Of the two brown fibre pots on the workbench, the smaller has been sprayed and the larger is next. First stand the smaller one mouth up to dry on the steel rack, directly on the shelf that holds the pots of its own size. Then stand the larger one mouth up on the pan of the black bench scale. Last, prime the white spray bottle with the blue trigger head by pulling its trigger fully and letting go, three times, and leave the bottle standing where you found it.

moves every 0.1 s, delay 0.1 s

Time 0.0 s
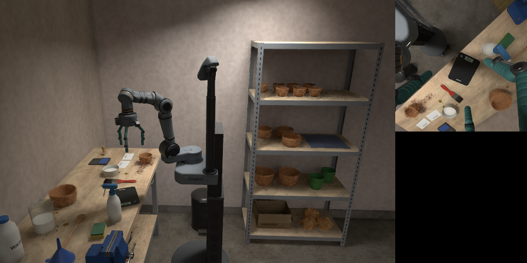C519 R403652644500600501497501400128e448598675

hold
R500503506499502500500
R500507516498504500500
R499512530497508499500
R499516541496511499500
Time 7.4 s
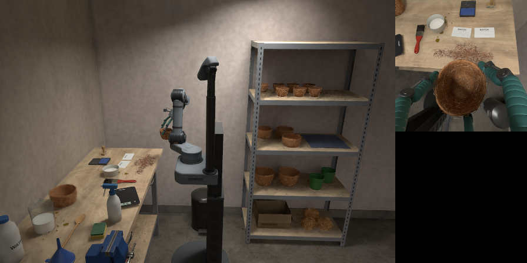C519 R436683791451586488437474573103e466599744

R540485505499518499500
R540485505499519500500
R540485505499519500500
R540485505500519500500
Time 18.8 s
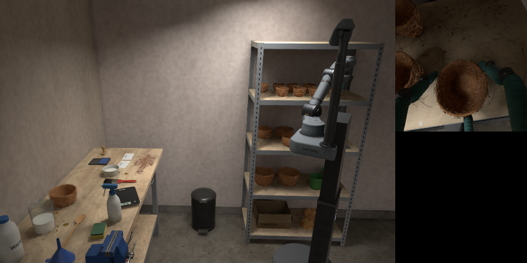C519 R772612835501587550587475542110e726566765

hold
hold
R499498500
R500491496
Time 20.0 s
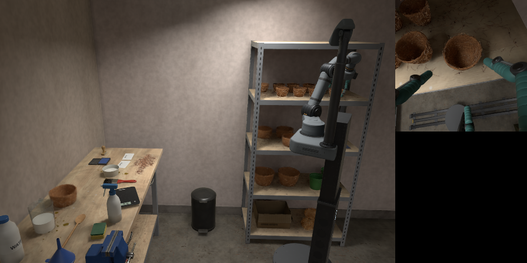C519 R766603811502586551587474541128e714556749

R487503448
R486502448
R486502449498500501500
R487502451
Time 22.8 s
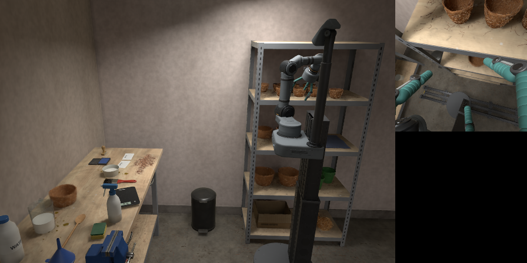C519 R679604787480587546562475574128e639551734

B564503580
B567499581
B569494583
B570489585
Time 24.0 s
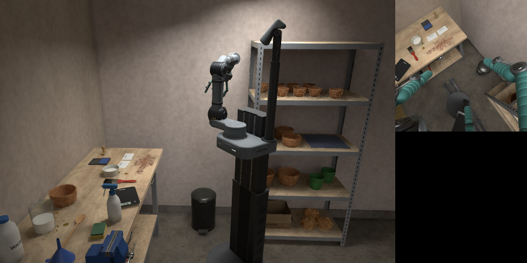C519 R519604781455587520495475597128e526551715

B547459579
B541459576
B536459573
B532460570
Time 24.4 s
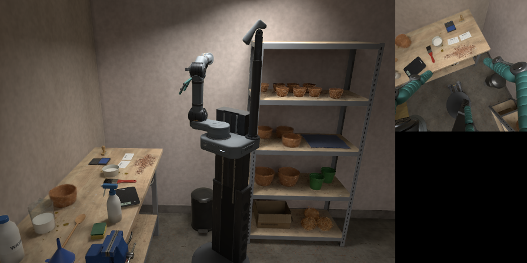C519 R473604768451587509472475593128e496551706

B527462566
B522465561
B518468557
B514471553
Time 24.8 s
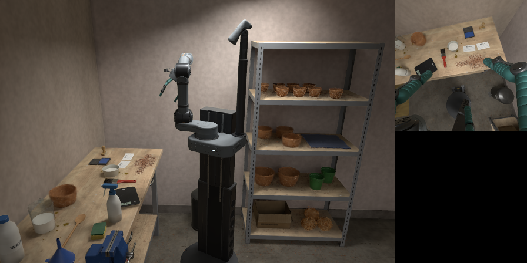C519 R439604755451587499454475585128e474551698

B512474548
B510477542
B507480537
B505484531
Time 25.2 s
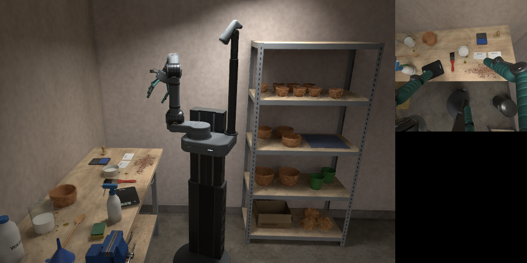C519 R420604743451587491442475578128e462551692

B504487525
B503490519
B502493514
B501496508
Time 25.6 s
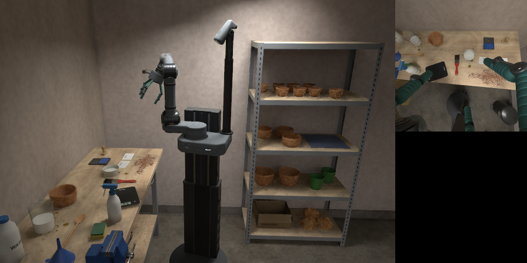C519 R411604737452587488437475573128e457551689

hold
hold
hold
hold
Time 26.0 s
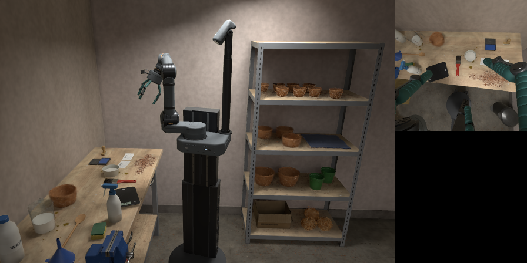C519 R409604735452587487435475572128e456551688

hold
R493507494
R487515487499499500493
R479523478498498500500
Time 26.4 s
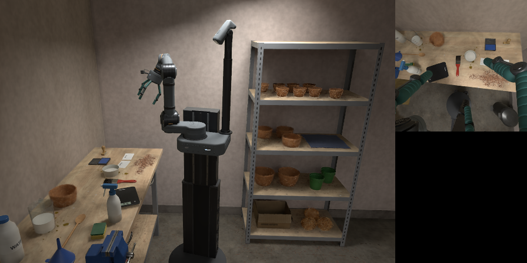C519 R408605735452587487435475572128e456551687

R474529473498498500488
R471533471499498501500
R470535470499498501494
R469535469498498501500
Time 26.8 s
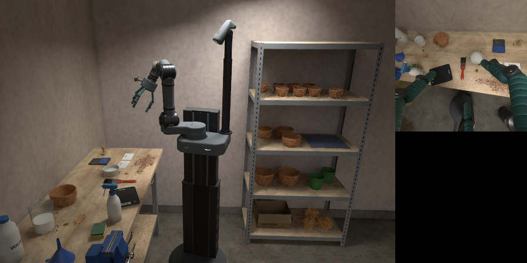C519 R398617724452586483433477571116e455551682

R469534469498498501494
R469535470
R469535470499499500493
R470535469498498501500
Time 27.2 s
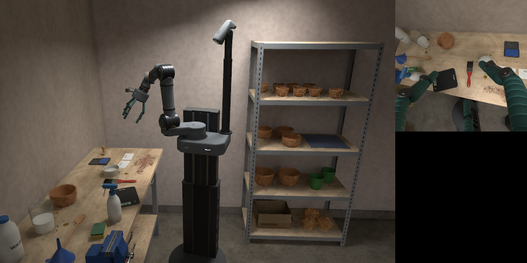C519 R385632711452585479431479569106e452551680

R470535469498498501494
R469535470499498501500
R469535469499498501494
R469535469498498501500
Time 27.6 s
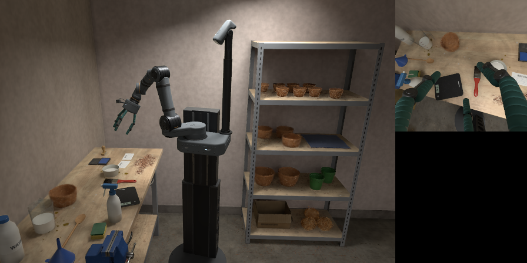C519 R372647698453585475429481567097e444554682

R470535469498498501493
R469535470499498501500
R469534470499498501494
R469535469498498502500
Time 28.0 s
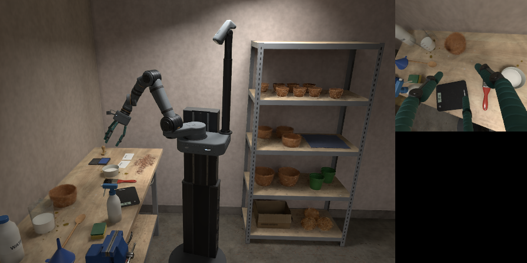C519 R359662685454584471426483565086e430561683

R469535469498498502494
R468535470498498501500
R468534470499498501493
R468535469498498502500
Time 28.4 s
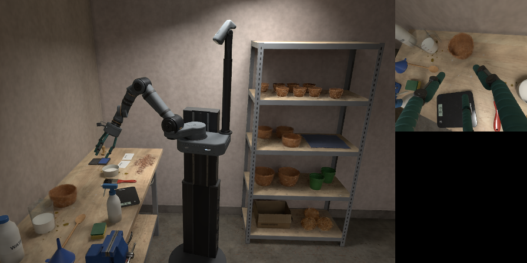C519 R348675673454583467424484563077e416572681

R469534469498498502494
R469534469498498502500
R468534469498498501494
R468535470498498501500
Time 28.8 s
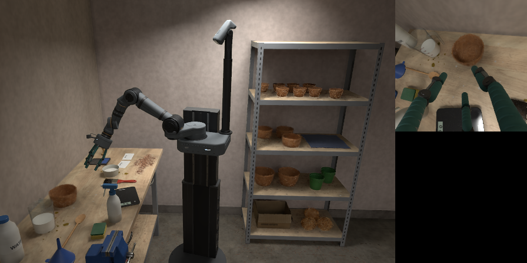C519 R333692658455581463422485561068e403587676

R468534470498498502494
R470533471498498502500
R472530472498498502497
R477524479
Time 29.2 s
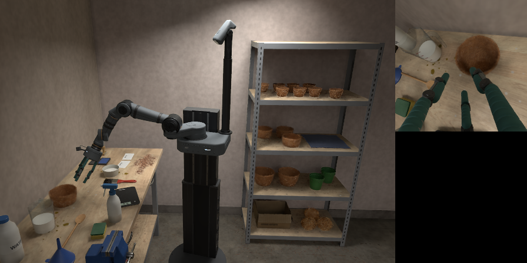C519 R322705647456580459420487559058e392604671

R484516486
R491507493
R497502497499500501500
hold
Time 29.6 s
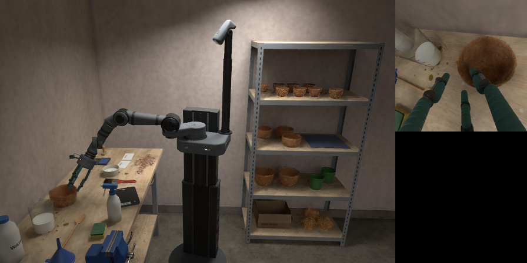C519 R314715639456579458420487558056e388615668

hold
hold
hold
R498508499501498501495
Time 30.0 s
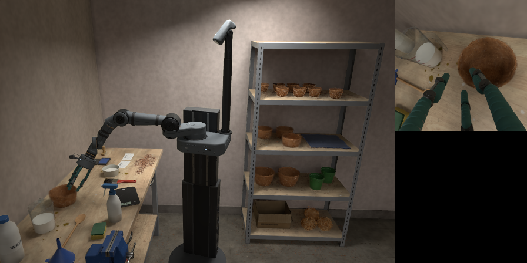C519 R314715639456579457420487558056e388615668

R497518497502497502484
R496528495502496502500
R495532493502496502481
R494528494502498502500
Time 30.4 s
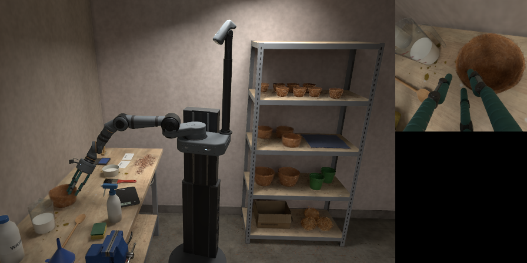C519 R313722638456579457418484554043e387622668

R494519495
R496509498500500501500
R499503499
hold
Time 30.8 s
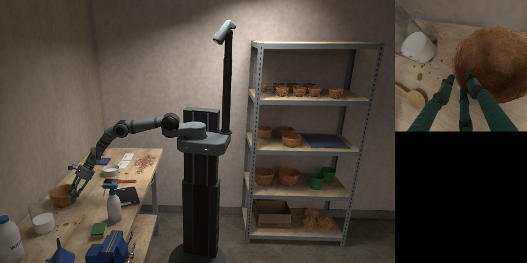C519 R311731636456579457417482552032e387632668

R500500500500500500476
R500500501
hold
hold
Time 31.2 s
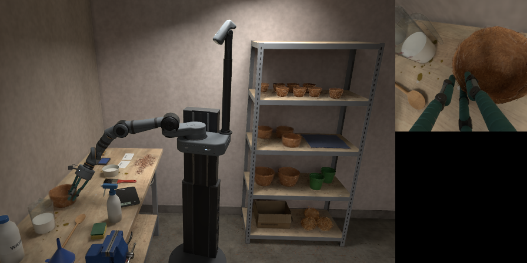C519 R311731636456579457417482552022e387633668

hold
hold
R500498500
R502489501
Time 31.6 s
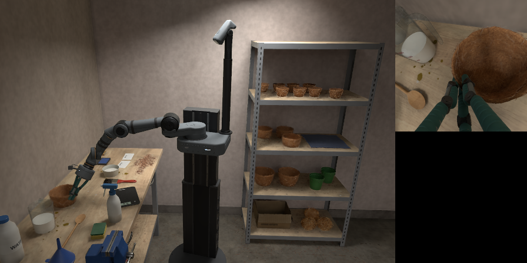C519 R311730636456579457417482552009e387633668

R504478502
R510464503500498500500
R518458507501495500500
R530464512501490500500
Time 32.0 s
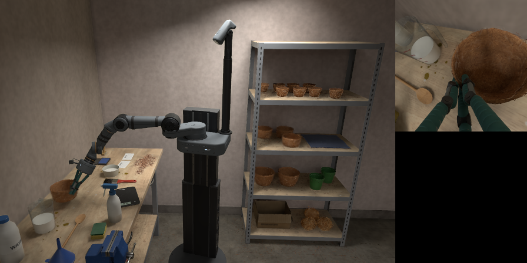C519 R314719637456578456416481551009e388623667

R541476516500484500500
R545489518500481499500
R544497517500480499500
R544501517499480499500
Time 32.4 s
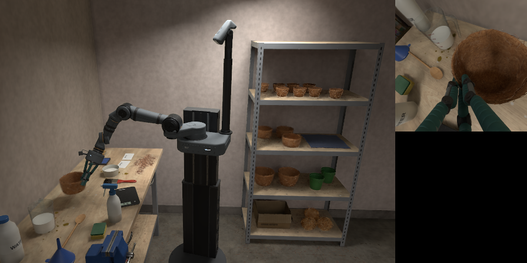C519 R330710644466579448407480531008e392608674

R544501517500480500500
R544501517500480500500
R544501517500479499500
R544501518500479499500
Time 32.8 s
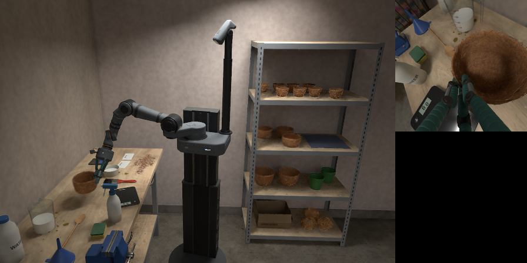C519 R349710651482578441402480503008e394604683

R544501518500480499500
R545501518500480500500
R544501518500480500500
R544501518500480499500
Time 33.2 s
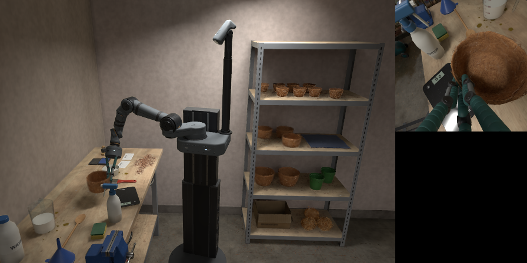C519 R365710658497579438404480479008e395602692

R545501519500479499500
R546503519500480499500
R545508519500481500500e500501516
R539517516500486500500e498509517
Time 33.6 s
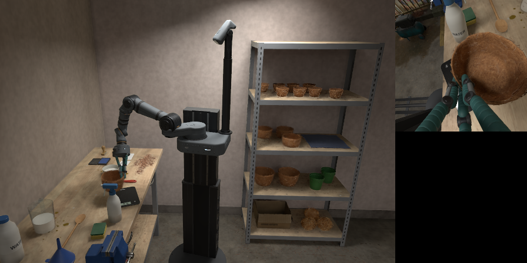C519 R386711666516578440416479450008e397600698

R530525513500490499500
R520526509
R511522505
R506513502
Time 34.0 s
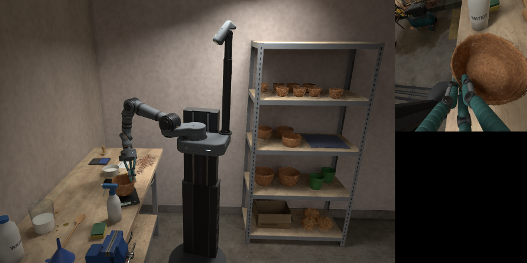C519 R397721671524578442422479440008e396606705

R502504501
hold
R499500500501499500500
hold
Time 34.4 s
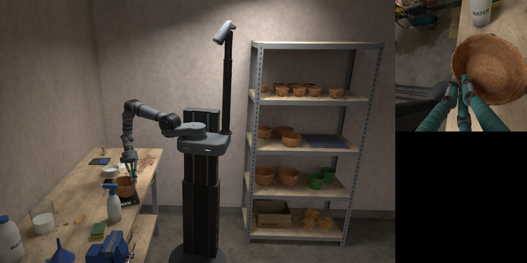C519 R398723672524578442423480440008e396609706

R500500500
R500501500
R500505500
R500509500
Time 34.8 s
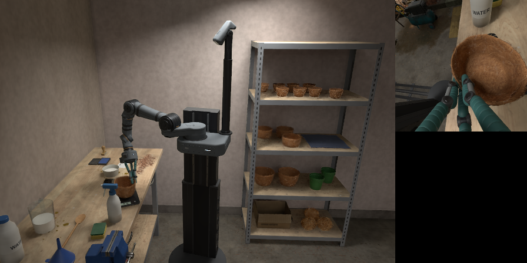C519 R398723672524579443423480439008e395609705

R500508500
R500505500500501500522
hold
hold
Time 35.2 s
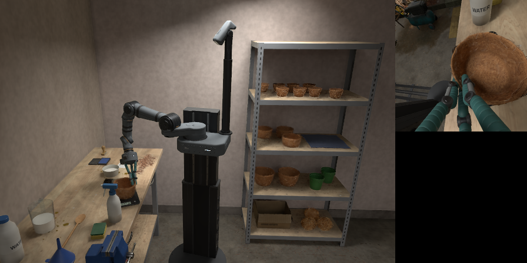C519 R398726672524578442423480440010e395612706

hold
hold
R500500501
hold
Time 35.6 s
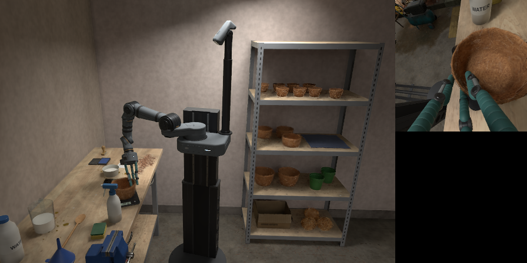C519 R398726672524578443423480440030e395612706

hold
hold
R501490503
R502478506500500500506
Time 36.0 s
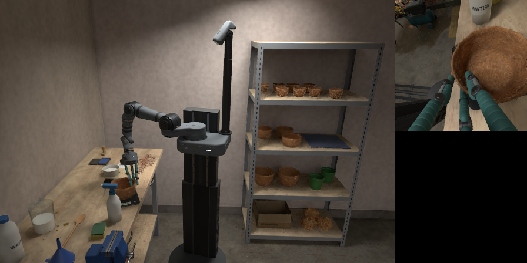C519 R398726672524578443423480440030e395612706

R503464511
R503456510499499501515
R498457495498496504500
R492464476497493508514
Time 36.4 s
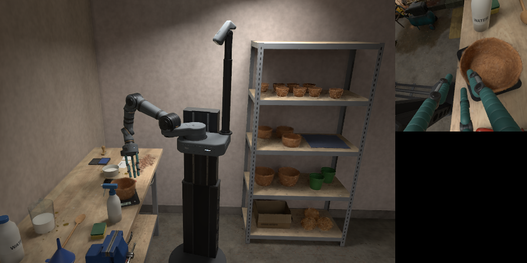C519 R399710676522579443423478440045e399599707

R488473459496490511500
R485479451495489513517
R484482448495489514500
R483483450495489515515
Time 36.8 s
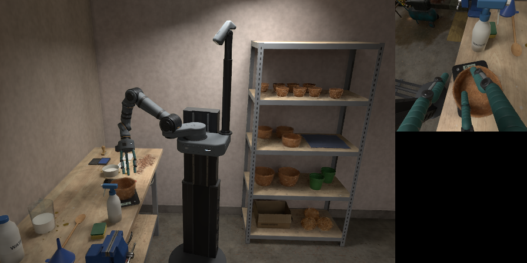C519 R394700661518579442435465432061e403588694

R483483450495489515500
R483483449495490515517
R483483449494490515500
R484483450494490515515
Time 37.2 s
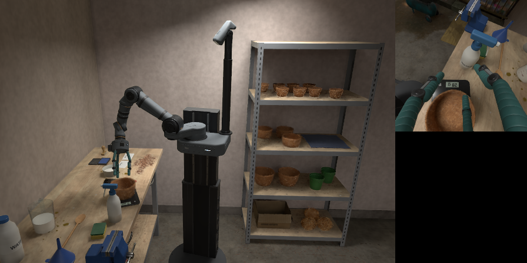C519 R387692637510578438459447426084e406583677

R484483452495490514500
R485484454496491513510
R488488464496493510500
R492492476497495507500
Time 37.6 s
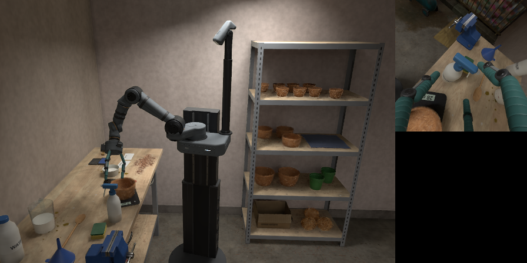C519 R380685617504575434482436425099e409581663

R496496489
hold
hold
R500500500
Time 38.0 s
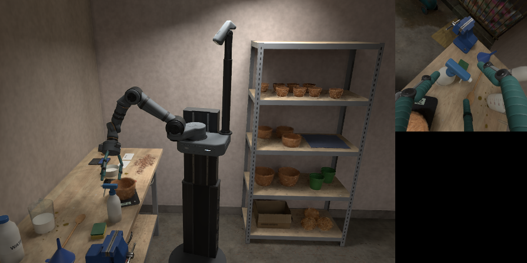C519 R379684612503574433487434426099e410580659

R500501499
R501507493
R502514487
R502520481500500501500
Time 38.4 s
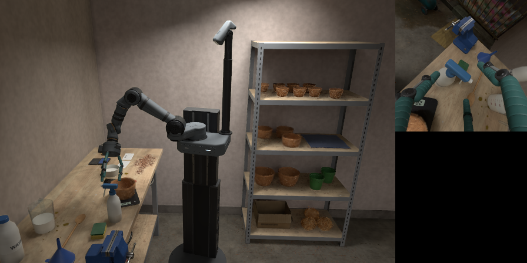C519 R379686610503574433487434426099e410581658

R502522478
R501521480
R501519483
R500516486
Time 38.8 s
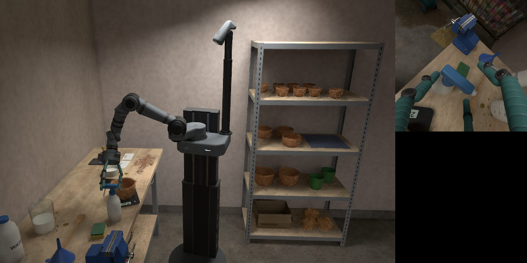C519 R380695602503574433487434426099e407588652

R500513488500500500491
R500509494500501499500
R501506501500503498460
R503504504500505497460
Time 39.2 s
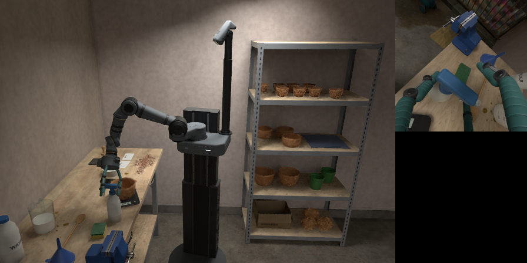C519 R380700598503574433486434426093e406593649

R506505504500505495466
R506505502501504496500
R503504501501502498500
R501503500500501499500
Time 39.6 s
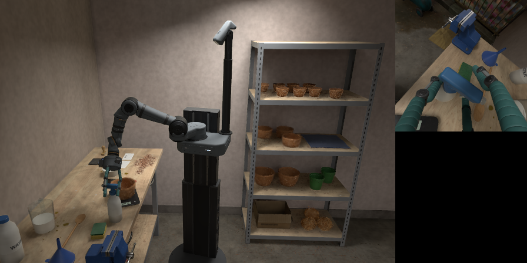C519 R382701599503574433478435427069e406593650

hold
hold
hold
hold
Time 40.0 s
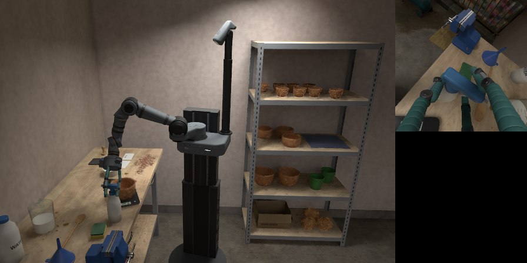C519 R382701599503574433477435428062e406594650

hold
hold
R499501499500500500526
R497501499500498501500
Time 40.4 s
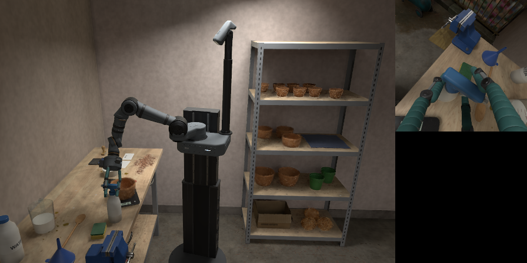C519 R382701599503574433477435428064e406594650

R497502498500497502500
R496502499500496503500
R496501499500496503500
R496496499500497503500
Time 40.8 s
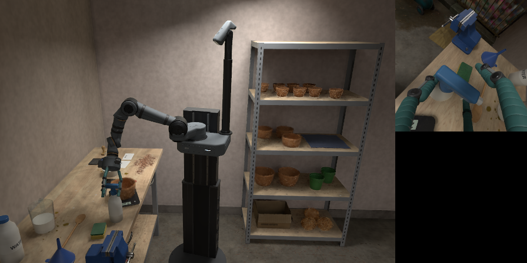C519 R381701599503574433483434427089e405594649

R498494498500498502500
R500496499500500500500
R502500501500502498464
R504503503500504497500
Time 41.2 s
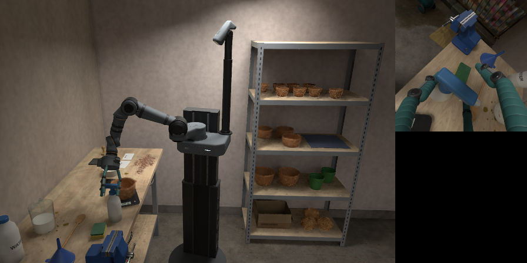C519 R380700598503574433485434426088e406593649

R505505503500504496500
R506505501500503496500
R504504501501502497500
hold
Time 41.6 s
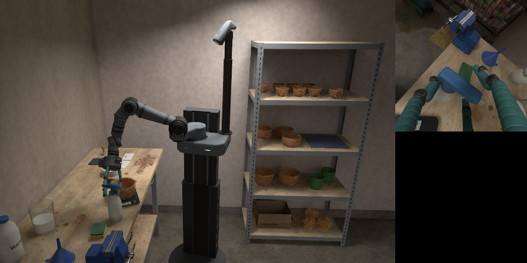C519 R382701599503574433478435428073e406594650

hold
hold
hold
R499501499500500501500
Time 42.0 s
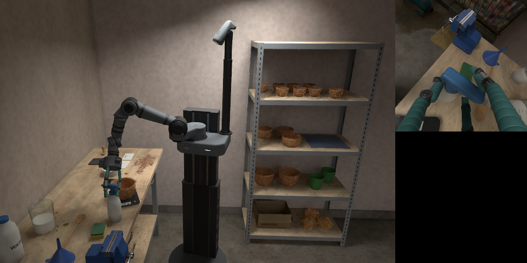C519 R382701599504574433477436427063e406594650

R499501499500500501526
R497501499500499502500
R496501498500497503500
R496501498500496503500
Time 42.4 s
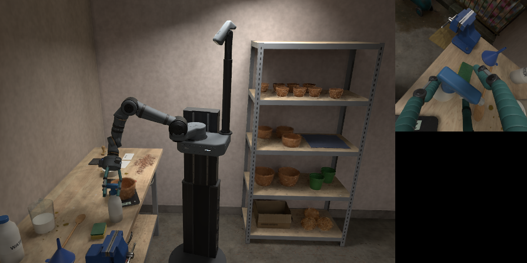C519 R382701599503574433478435427077e406593649

R496501498500496503500
R497497498499497503500
R498494499
R500495500500500500500
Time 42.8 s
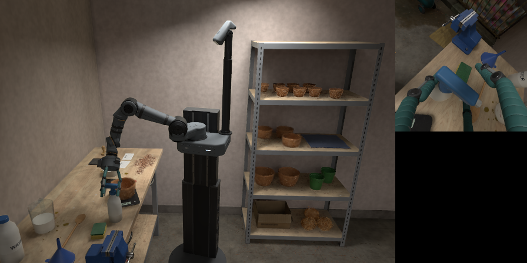C519 R380700598503574433485434427089e405594649

R502500501500501499464
R504504502500503497500
R505505502500505495500
R505504502500504496500
